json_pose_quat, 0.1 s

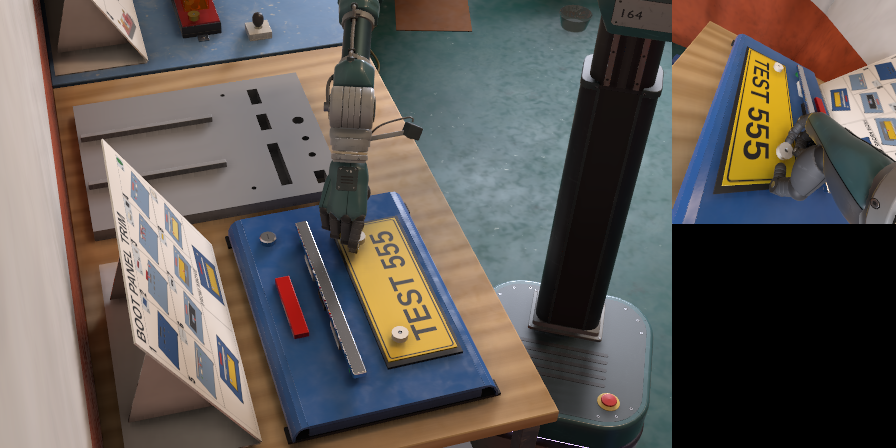R 376 -395 45, 1 6 -100, 99 11 2, 18, tips 17 23 106, 17 70 108, 7 43 74, -10 40 66, -22 39 59. Base. Camera 1623 -112 1271, -71 -18 -68, -26 97 1
{"arm": {"position": [0.376, -0.395, 0.045], "rotation": [0.017, -0.665, -0.746, -0.025], "gripper": 0.018, "thumb": [0.017, 0.023, 0.106], "index": [0.017, 0.070, 0.108], "middle": [0.007, 0.043, 0.074], "ring": [-0.010, 0.040, 0.066], "little": [-0.022, 0.039, 0.059]}, "base": [0.000, 0.000, 0.000]}

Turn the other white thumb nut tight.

{"arm": {"position": [0.379, -0.397, 0.045], "rotation": [0.016, -0.562, -0.827, -0.028], "gripper": 0.019, "ring": [-0.010, 0.040, 0.065], "little": [-0.022, 0.040, 0.059]}}
